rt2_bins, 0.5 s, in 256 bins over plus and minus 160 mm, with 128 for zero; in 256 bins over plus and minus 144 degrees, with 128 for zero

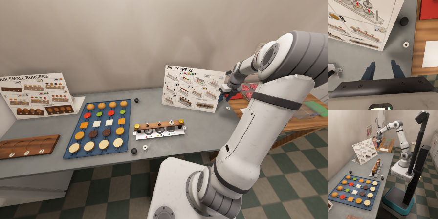R 585 -88 153, 0 1 -100, 38 -93 -1, 46. Base. Head 15 52. Camera -3 169 684, 60 16 -78, 25 -97 0

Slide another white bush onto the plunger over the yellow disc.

0 174 65 74 128 128 128 149 128 128 128 128 128
